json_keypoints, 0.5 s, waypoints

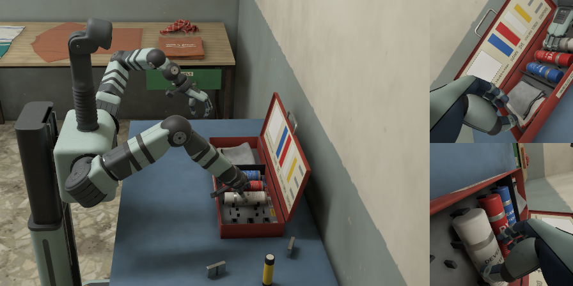R 569 35 45, 44 7 -90, 2 100 8, 50, tips 12 9 105, 18 69 105, 4 73 105, -10 69 102. L 425 300 225, 9 -2 -100, -98 17 -9, 23, tips 13 -21 104, 18 -57 105, 3 -57 105, -11 -57 103. Base. Camera 316 -1407 1132, 8 85 -52, 100 -8 3
{"right": {"points": [517.0, 26.4, 152.2, 568.8, -0.1, 41.6, 570.1, 69.2, 47.5], "thumb": [12.3, 8.9, 104.6], "index": [17.6, 69.1, 105.4], "middle": [3.9, 73.0, 105.3], "ring": [-10.3, 69.2, 101.8]}, "left": {"points": [414.2, 301.8, 344.1, 404.2, 303.2, 222.6, 446.2, 295.8, 226.7], "thumb": [12.5, -21.5, 104.2], "index": [17.5, -56.7, 105.3], "middle": [3.4, -57.2, 105.3], "ring": [-10.7, -57.5, 102.6]}, "base": [0.0, 0.0, 0.000]}

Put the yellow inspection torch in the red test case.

{"right": {"points": [498.8, -12.0, 250.9, 550.5, -37.5, 140.4, 551.7, 29.7, 146.0], "thumb": [12.2, 8.9, 104.6], "index": [17.6, 69.6, 105.4], "middle": [3.9, 69.8, 105.3], "ring": [-10.4, 69.0, 101.7]}, "left": {"points": [414.6, 301.1, 344.1, 404.2, 302.8, 222.6, 447.0, 295.3, 226.6], "thumb": [12.5, -21.6, 104.2], "index": [17.7, -57.5, 105.4], "middle": [3.3, -57.1, 105.3]}, "base": [-0.2, 0.0, 0.000]}
